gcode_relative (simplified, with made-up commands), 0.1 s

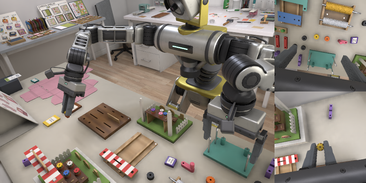R 573 -181 173, 51 3 -86, 6 -100 0, 18. L 380 345 197, 0 0 -100, 0 -100 0, 110. Base. Camera 767 476 617, -54 -65 -54, -71 69 -12

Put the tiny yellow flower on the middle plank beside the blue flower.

T1 G91 G1 X-24.1 Y0.4 Z3.0 A0.1 B0.2 C1.6 S0.2
